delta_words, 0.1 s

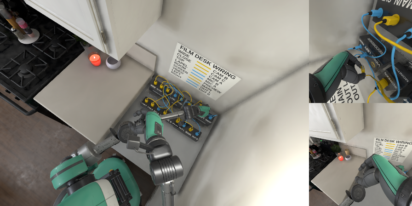R -28 522 137, -61 74 27, 41 0 91, 10, tips 15 29 124, 15 65 126, 6 43 74, -10 40 66, -22 39 59. L 376 918 339, 25 62 75, -88 -18 44, 7, tips 15 -32 124, 15 -63 126, 7 -45 63, -10 -42 56, -22 -42 51. Base. Camera 1028, 8 93 36, 100 -8 0

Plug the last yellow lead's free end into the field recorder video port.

R right 0t500500500i500500500m500500500r500500500l501500499 L left 1 up 5 near 1 close 7t501489497i501510497m500500500r500500500l501500500 B500500500
